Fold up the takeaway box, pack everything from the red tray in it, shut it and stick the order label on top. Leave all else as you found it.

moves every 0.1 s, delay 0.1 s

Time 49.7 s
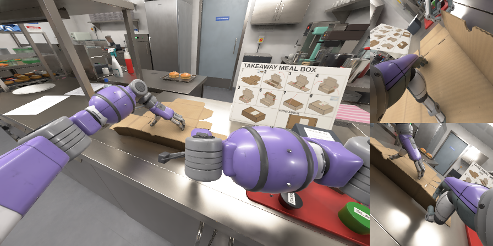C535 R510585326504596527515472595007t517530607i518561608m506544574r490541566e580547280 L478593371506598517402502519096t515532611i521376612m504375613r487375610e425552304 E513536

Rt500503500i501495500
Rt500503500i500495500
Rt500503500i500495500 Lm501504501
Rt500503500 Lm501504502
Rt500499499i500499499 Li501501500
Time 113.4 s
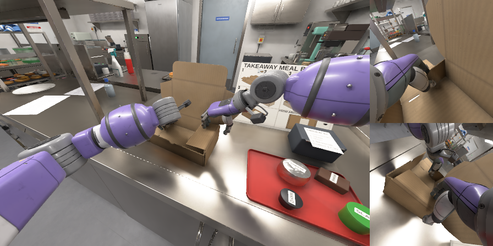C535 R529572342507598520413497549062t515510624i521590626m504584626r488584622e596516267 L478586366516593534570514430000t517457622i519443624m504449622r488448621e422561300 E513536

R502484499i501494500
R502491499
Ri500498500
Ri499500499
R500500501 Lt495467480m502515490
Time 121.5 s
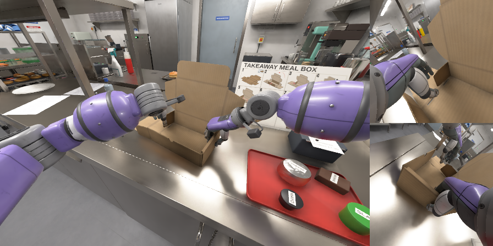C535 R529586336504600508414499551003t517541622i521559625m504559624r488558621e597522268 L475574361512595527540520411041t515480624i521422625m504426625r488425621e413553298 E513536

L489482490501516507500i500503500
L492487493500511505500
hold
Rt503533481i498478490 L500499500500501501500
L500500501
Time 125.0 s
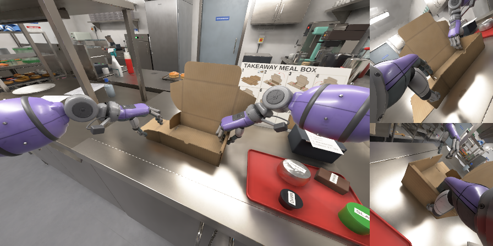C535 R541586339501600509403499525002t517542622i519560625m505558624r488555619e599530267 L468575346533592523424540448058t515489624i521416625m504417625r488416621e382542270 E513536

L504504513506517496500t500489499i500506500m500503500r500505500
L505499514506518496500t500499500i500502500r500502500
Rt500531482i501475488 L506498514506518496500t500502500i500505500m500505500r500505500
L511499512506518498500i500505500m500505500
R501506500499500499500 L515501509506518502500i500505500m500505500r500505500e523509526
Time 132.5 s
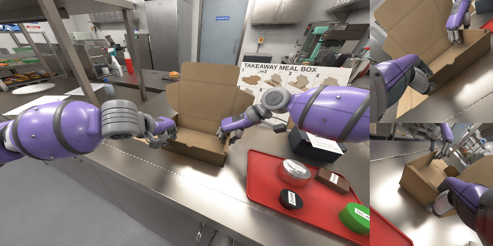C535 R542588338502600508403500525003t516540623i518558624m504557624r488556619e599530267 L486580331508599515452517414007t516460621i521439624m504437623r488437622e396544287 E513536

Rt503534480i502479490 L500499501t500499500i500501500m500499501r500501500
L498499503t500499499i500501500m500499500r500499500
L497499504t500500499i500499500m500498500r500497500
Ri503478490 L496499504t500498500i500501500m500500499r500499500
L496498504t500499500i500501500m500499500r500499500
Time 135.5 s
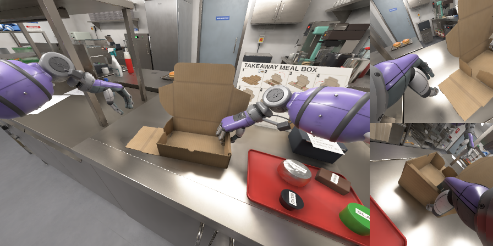C536 R542587338494599511401493511003t518541622i525559625m504557625r488556620e598533268 L438562363533594491452508413032t515476624i521430625m504429625r488430622e388537278 E513536

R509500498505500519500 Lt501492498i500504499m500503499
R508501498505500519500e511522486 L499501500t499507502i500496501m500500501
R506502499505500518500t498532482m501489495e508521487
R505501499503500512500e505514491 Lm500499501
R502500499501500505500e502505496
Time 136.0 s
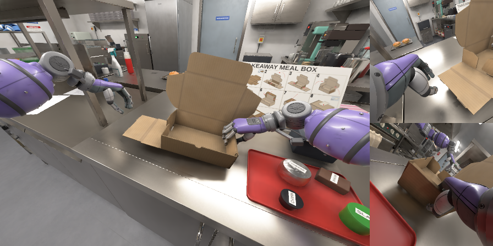C535 R544587338464591519408462509003t518541622i525560625m504558625r488558620e604544261 L438562363533594490452508413028t515474624i521431625m504431625r488430622e388536279 E513536

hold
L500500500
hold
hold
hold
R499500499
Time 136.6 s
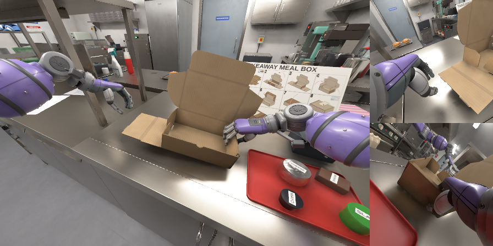C535 R544587338462591519409460509003t518541622i525560625m504558625r488558620e604546260 L438562363533594491452508413029t514475624i521431625m504431626r488430622e388536279 E513536

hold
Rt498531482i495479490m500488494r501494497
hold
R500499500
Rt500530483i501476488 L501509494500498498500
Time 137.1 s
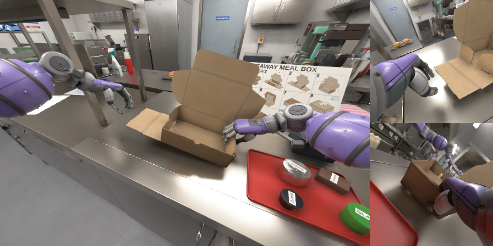C535 R544587338462591519409460509002t516542622i518560625m503557625r489556619e604546260 L438562363533594491452508413029t514475624i521431625m504431626r488430622e388536279 E513536

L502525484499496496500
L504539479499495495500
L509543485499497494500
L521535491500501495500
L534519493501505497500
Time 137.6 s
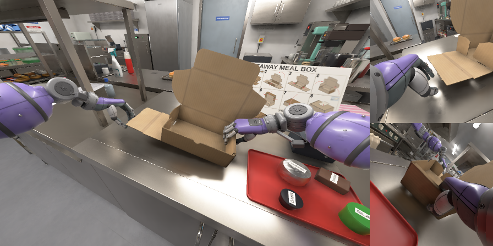C535 R544586338462591519409460509002t517542622i521560625m503557625r489556619e604545260 L440575357539592492457510410030t514475624i521431625m504431626r488430622e383539271 E513536

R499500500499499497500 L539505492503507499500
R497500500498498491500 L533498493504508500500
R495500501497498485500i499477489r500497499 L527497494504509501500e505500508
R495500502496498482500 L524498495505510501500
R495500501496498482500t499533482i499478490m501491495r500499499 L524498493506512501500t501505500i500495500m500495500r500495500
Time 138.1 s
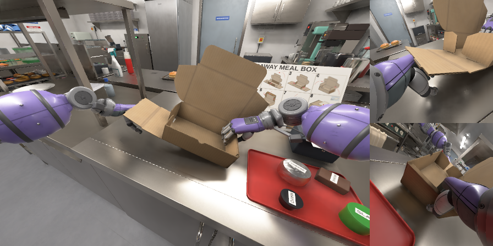C535 R544587338476596515404474508003t517540623i522559624m503556624r489555619e603542262 L458579353540591491446515417030t514475624i521431625m504431626r488430622e385541274 E513536

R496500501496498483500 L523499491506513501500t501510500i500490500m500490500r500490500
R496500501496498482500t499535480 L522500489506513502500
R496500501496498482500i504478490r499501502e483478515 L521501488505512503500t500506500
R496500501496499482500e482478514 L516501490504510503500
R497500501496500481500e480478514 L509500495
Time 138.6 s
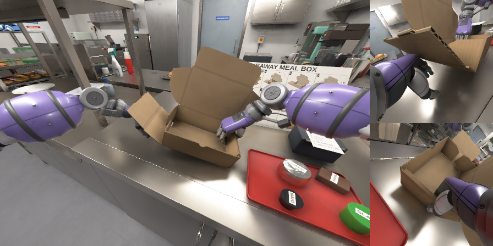C535 R543587338502600508400501506004t514538623i517558623m503557623r488554618e596532270 L468579348536593492430521431048t515485625i521421625m504421626r488421622e388543278 E513536

R497501501496500481500i502479490r500498500 L502500498501502501500
R497501500496500480500 L500499500
R497500500497500484500t502536479i501480491r501497499
R498500500 Li501498500
Ri499482492r500496499
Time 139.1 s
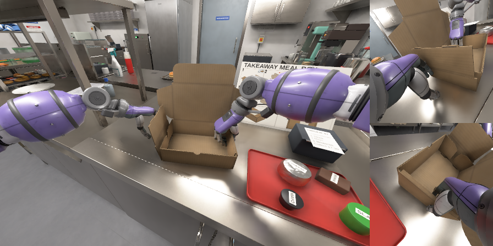C535 R543587338532595502405532505004t517538624i523557624m503556623r488554620e586524276 L470579347534594492427521435049t515486625i521422625m504421626r488420622e389543279 E513536

Ri495484493m501492497r500497499
hold
L501496495504502501500t500501500i501497500m500499500r500499500
Ri499481492 L503488486510505503500
L505481478515508504500
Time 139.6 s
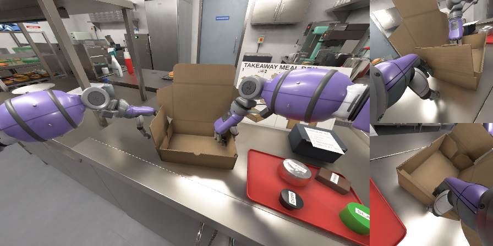C536 R543587338532595502405532504004t516538623i520558624m503557624r488553620e586523276 L470578346532594495425523437051t515486625i521420625m504420626r487420622e388543278 E513536

L505479475517509504500i500498500
L506480479515511504500
L509482486509514504500
L511486495503516504500
L514489500500518505500
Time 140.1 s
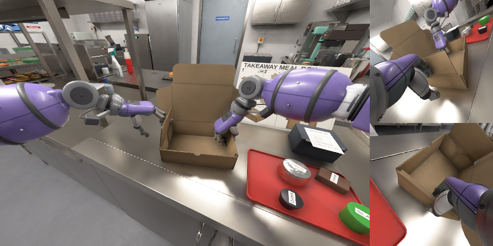C535 R543587338532595502405532504004t516538623i520557624m503557624r488554620e586524277 L473568337527596512413529459051t515487625i521421625m504420626r487419622e384539273 E513536

L515494502498519506500e520502527
L516499502498519507500e523500529
L516505502498518508500i501494501
L516508503498518509500i501492501
L515509503498517511500i501492501
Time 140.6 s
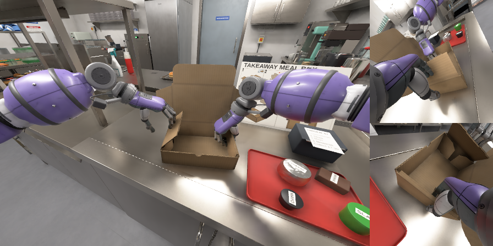C535 R543587338532595502405532504004t516538623i520557624m503557624r488554620e586524276 L479567338518598503402518488050t515487625i521423625m504420626r487419622e394540286 E513536

L515511503499517512500i501491501
L512516502500514511500i501492500
Rt500537478i500483492m501492496r501496498 L508523501500510509500
L504521501500505505500i500498500
L500516500499502503500i499504500m500496502
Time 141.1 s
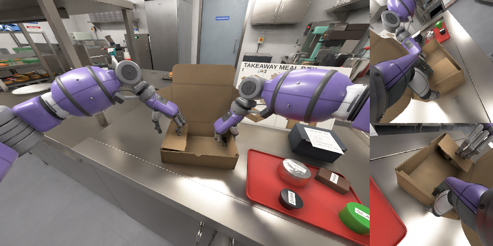C535 R543587338532595502405532504004t516538623i521557624m503557624r488554620e585524276 L485572339503600501401503511053t515487625i522415626m504423624r487419622e406541297 E513536

Ri497484493m501493497 Li499505500m500493503
L499508501m500493503
Li500502500m500496502
hold
L499500500
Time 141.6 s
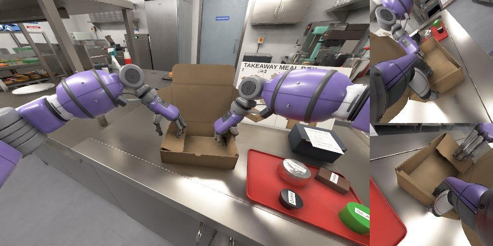C535 R543587338532595502405532504004t515538623i520557624m503557624r488554620e586524277 L485575339501600500401501513053t515487625i521419626m504418625r487419622e408542297 E513536

L499494500
L500488501m500500501
L500485501m500501501
L500488500m500501500
Rt501538478i500483493r500496498 L500494500m500501500
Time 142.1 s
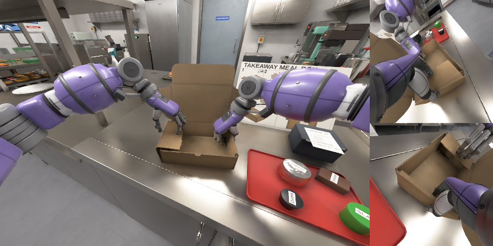C535 R542587338532595502405532504004t515538623i520557624m503557624r488554620e585523277 L485571339500600500401500513053t515487625i521420626m504418626r487419622e408540298 E513536

Lm500501499
hold
L500500500
hold
L499502500500500496500t500502500i500497500m500497500r500497500
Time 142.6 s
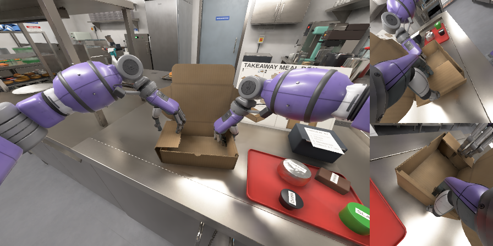C535 R542587338532595502405532504004t516538623i522557624m503557624r488554619e585523277 L485570339500600500401500513052t515487625i521420626m504420625r487419622e408540298 E513536

L497505501499500489500m500498500e489507492
L494507501498500484500t500504500i500494500m500496500r500496500e484512487
L493508501497500482500i500497500m500496500e484514486
L497507501498500485500i500499500
L504506501
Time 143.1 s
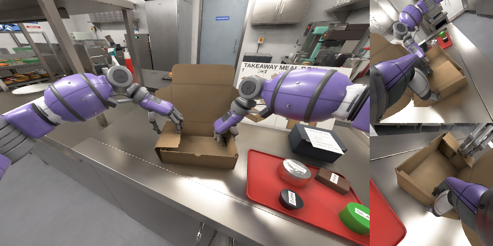C535 R542587338532595502405532504004t516538623i522557624m503557624r488554619e586523277 L484572339522597497403522512060t515490625i521415626m504415625r487415622e403544294 E513536

L509503500500500497500i500501500
L511503499t500499500i500500499r500502500
L508505499500500503500t500491500i500503500m500502500r500505500
L506510499501500510500t501483499i500508500m500505500
Rt502538477i498484493m501493498 L503513499501500514500t502471495i499515499m500509499
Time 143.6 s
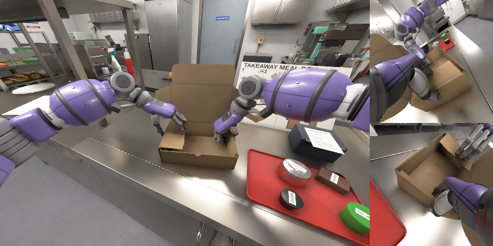C535 R543587338532595502405532504004t516538623i522557624m503557624r488554619e586524277 L488574339524597497404524512057t515488625i521417625m504415625r487418622e404546294 E513536

L502514500502500513500t503469492i499516498m500510498
L501514500501500511500t502476494i500510498m500505499
L502515499501500510500t501481496i500510498m500507499r500505500
L503514499500500507500t500491499i500506499m500504500r500508500
L503509499t500496500i500501500m500501501
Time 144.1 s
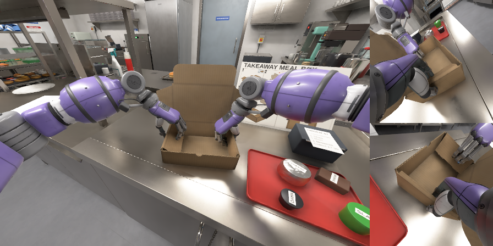C535 R543588338532595502405532504004t515538623i520557624m504557624r488554619e586524276 L486580339503600500401503512031t516474623i521430624m504427624r487422622e407544297 E513536

L502505499500501501500t500498500i500496501m500498501
Lt500499500i500494501m500497501
Lt500501500
L501503499500500500500t500501500i500498500m500498500
L500502500t500501500i501498500
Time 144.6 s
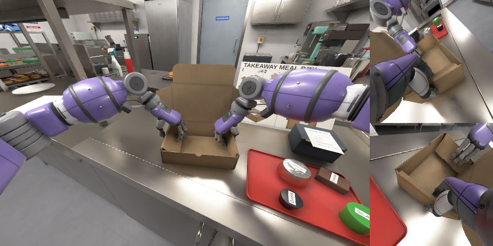C535 R543587338532595502405532504004t515538623i520557624m504557624r488554619e586524276 L487581339501600500401501513039t515479624i521425625m504425625r487428622e408544297 E513536

Lm500499500
Lt500500501
L499503500t500499500
L499505500500499499500t500501501i500500501m500499501
L498506500t500497500m500500501
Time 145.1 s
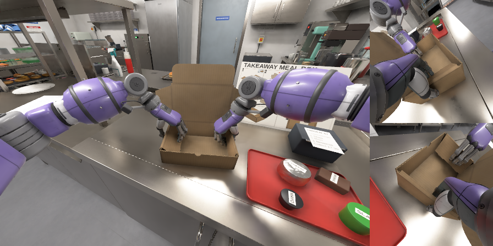C535 R543587338532595502405532504004t515538623i520557624m504557624r488554619e585524277 L487581339502600500401502512043t515481624i521424625m504423625r487427622e408544297 E513536

L497506500t501492499i499503500m500502500r500501500
L497506500500500501500i499504499
L497506500500500503500t501493499i500505499m500503499r500502500
L497505500t500493499m500503499r500502499
L497505501500500503500t500493499i500504500m500503500r500503499
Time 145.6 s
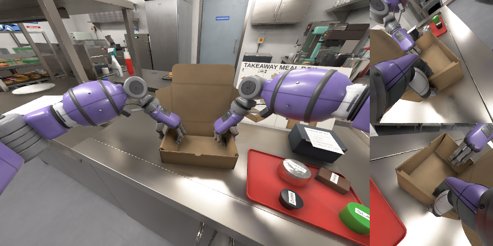C535 R542587338532595502405532504004t515538623i520557624m504557624r488554619e585524277 L486584339500600500401500512036t515477624i521426625m504425625r487428622e407545297 E513536

L497504501t500492499i500504500
L498503500t500492499i500505500m500503500
L497502500t500491498i500506499m500503499r500502500
L497502501500500499500t500490498i500507499m500504499
L497502501t501489498i500508499m500504500r500500501
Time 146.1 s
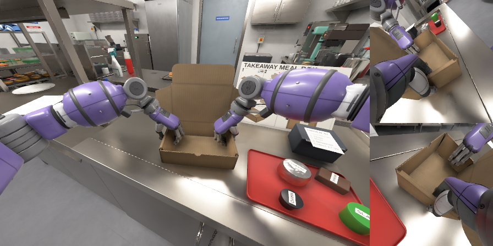C535 R542587338532595502405532504004t515538623i520557624m504557624r488554619e585524277 L484585339498600500401498512026t515471623i521431625m504429624r487431621e407545296 E513536

Rt503539477i501484494 L498502501t501489498r500501500
L498502500t501489497i500509498m500504499
L498502500499500499500t501488496i499510497m500505498r500502500
Rt502539476i498486494 Lt501487496i499510497m500506498
hold
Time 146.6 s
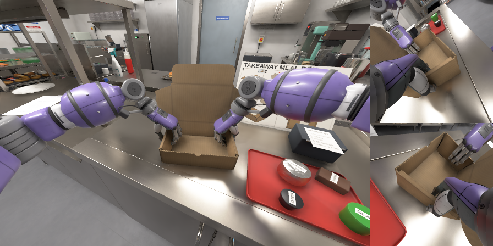C535 R543587338532595502405532504004t516538623i523558624m504557624r488554619e585524277 L483585339500600500401500512015t515465622i521436624m504435623r487433621e406545296 E513536

L500501500t501487496i500510497r500502500
Lt501486495i500510497m500504499r500502499
Lt502484495i500511497m500505499r500503499
Lt502483495i500512497
Lt502482494i499512496m500506499
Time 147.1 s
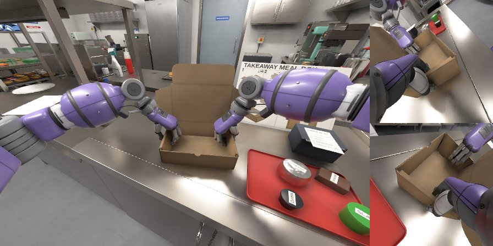C535 R543587338532595502405532504004t516538623i521558624m504557624r488554619e586524277 L483585339500600500401500512013t515464622i521437624m504436624r487436621e406545296 E513536

Lt502481493i499513496
Lt502480492i499513495m501506498r500501500
Lt502480492
Lt502478491i500512496m500504499r500501500
Lm500504499r500502500
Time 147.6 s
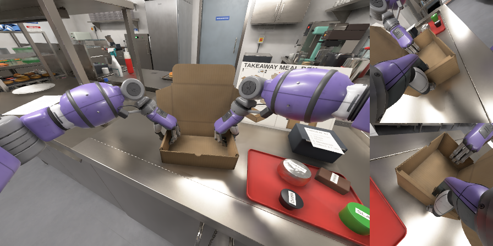C535 R543587338532595502405532504004t516538623i521558624m504557624r488554619e586524276 L482585339500600500401500512004t515461622i521442623m504441623r487437620e406545295 E513536

R499500500500500501500 Lt503476489i500513495m500506498
R501499500500501507500 Lt503475488i499514494r500502500
R502498500499502512500 Lt503474488i499515494m500507497r500502500
R502497500499502515500 Lt503473487r500502500
R502497500499502516500 Lt503472486i499516493m500508497r500502500
R502498499499502516500 Lt503471486r501503499
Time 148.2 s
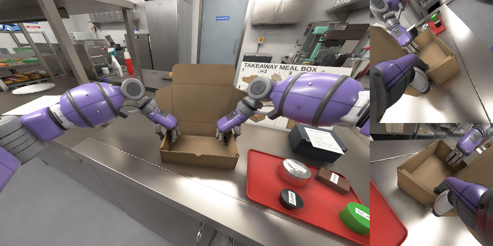C535 R543587338518598501402518506004t516539623i521558624m504557625r488555620e590527274 L482585339500600500401500511004t515461622i522442624m504441623r487440620e406545295 E513536

R501498499499502513500t501524488i499491497m500496498r500496498 Lt502481492i498510496m500505498r500502500
R500499500500502508500t500504499i500498500m500499500r500498499 Lt500497499i499502500m500501500r500499500
Rt500499501i500500499m500500499r500499500 Lt500501500i500499500m500499500
R499499501t500498500i500501499m500501499r501500500 Lt500501500i501498500m500498500r500498500
Rt500499499i500502499m500502499r500501500 Lt500501500i501498500m500497500r500497500
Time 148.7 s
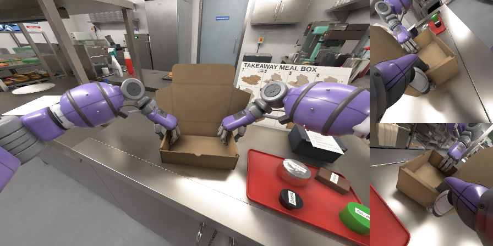C535 R543586338500600501400500508006t515537623i521559625m503558625r487557620e594533271 L483585339500600500401500512006t515463623i522442624m504441624r488440621e406545296 E513536

Rt500499499i500503500m500503500r500502499 Lt500501500i500497500m500497500r500496500
Rt500492500i500508501m500507501r500507500 Lt500510500i500491500m500492500r500492500
Rt500485501i500513502m500511501r500512500 Lt500514501i499488501m500490501r500490501
Rt500484500i500512501m501510500r501512501 Li499491501
Rt500490501m501507500r500509501
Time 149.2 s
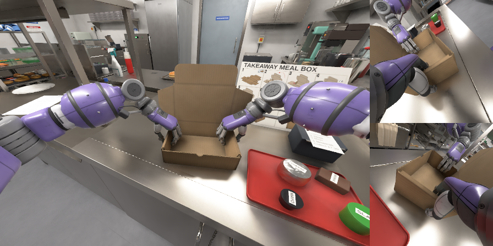C535 R543586338500600500400500508026t515527624i521568625m503567625r487565620e594533271 L483586339500600499401500512025t515472623i522432625m504432624r488431621e406546296 E513536

Rt500499500m501504500r500503501
Ri500499500
Rt500503500 Lm500499500
hold
Ri500498500m500498500 Lt501501500
